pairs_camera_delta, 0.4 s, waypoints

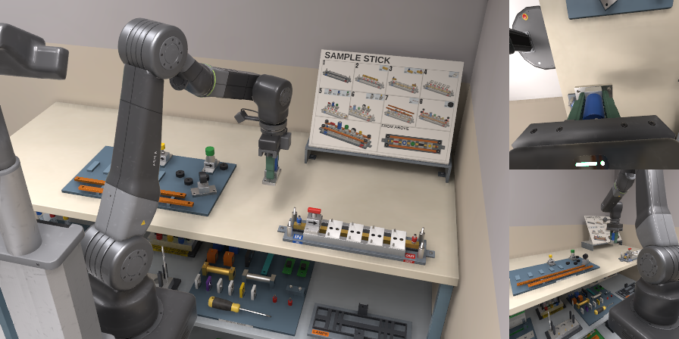R 46 2 1446, 0 84 54, 27 -53 81, 30. Base. Camera 933, -1 -84 -54

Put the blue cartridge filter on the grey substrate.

position x=+128 y=+50 z=-62 rotation rx=-0.3 ry=+0.2 rz=-0.3 grip=-11
